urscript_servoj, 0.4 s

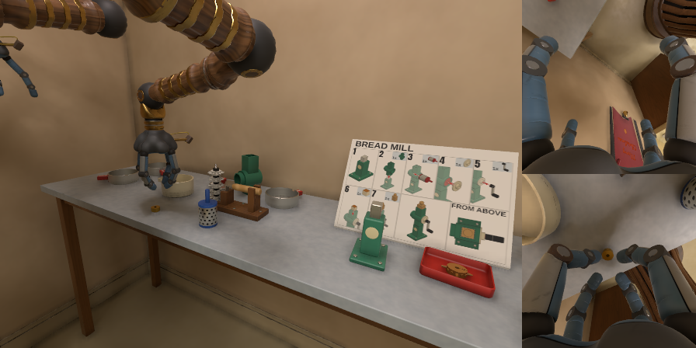R joints 1 83 -102 92 83 -78 -108, 555 198 103, 0 -1 -100, -94 -34 0, 41, tips 0 -31 178, 31 0 178, 0 30 177, -31 0 178. L joints 8 99 77 122 -104 -97 -41, 279 678 389, 0 0 -100, 0 -100 0, 195, tips 0 110 179, 110 0 179, 0 -110 179, -110 0 179. Torso joints 402. Camera 77 -555 365, 79 55 -26, 58 -82 3
servoj([0.0142, 1.4567, -1.7860, 1.5977, 1.4426, -1.3642, -1.8763]) # right
rq_move(201) # right
set_thumb([0.000, -0.031, 0.178]) # right
set_index([0.031, 0.000, 0.178]) # right
set_middle([0.000, 0.030, 0.177]) # right
set_ring([-0.031, 0.000, 0.178]) # right
servoj([0.1352, 1.7195, 1.3361, 2.1215, -1.8181, -1.6891, -0.7182]) # left
rq_move(0) # left
set_thumb([0.000, 0.110, 0.179]) # left
set_index([0.110, 0.000, 0.179]) # left
set_middle([0.000, -0.110, 0.179]) # left
set_ring([-0.110, 0.000, 0.179]) # left
set_torso([0.402])

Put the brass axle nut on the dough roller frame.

servoj([-0.0140, 1.4002, -1.8269, 1.5719, 1.3869, -1.3149, -1.7954]) # right
rq_move(198) # right
set_thumb([0.000, -0.032, 0.178]) # right
set_index([0.032, 0.000, 0.179]) # right
set_middle([0.000, 0.032, 0.178]) # right
set_ring([-0.032, 0.000, 0.179]) # right
servoj([0.1348, 1.7205, 1.3345, 2.1215, -1.8202, -1.6902, -0.7185]) # left
set_torso([0.401])
